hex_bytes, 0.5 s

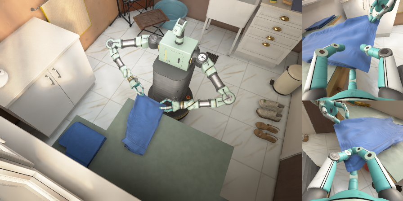R -74 1368 832, 58 27 -77, -80 36 -48, 0, tips 0 -5 147, 8 -1 147, -7 8 148. L 89 1363 714, -97 25 5, 0 -20 98, 43, tips 0 30 146, 26 -15 146, -25 -14 146. Base. Camera 2183, 0 87 49, 100 0 0

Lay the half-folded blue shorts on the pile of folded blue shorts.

800800800800800800ABB8008008008008008008008008007D27CD7E08097E3761CE68007A78037CE81880E84982E804800800800
